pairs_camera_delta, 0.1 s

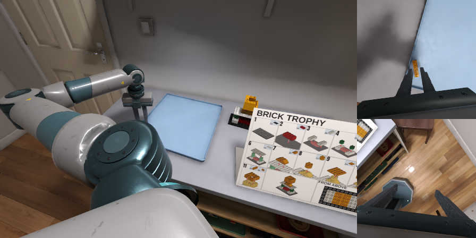R 466 390 80, 0 75 66, 38 61 -70, 128. L -181 19 803, 0 75 66, 100 -3 3, 26. Base. Head 68 41. Camera 593, 0 -75 -66

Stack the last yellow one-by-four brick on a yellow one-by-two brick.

R: position x=+0 y=+0 z=+0 rotation rx=+0.1 ry=+0.0 rz=+0.0 | L: position x=+0 y=+8 z=+7 | base forward=+0 left=+0 turn_left=+0.0
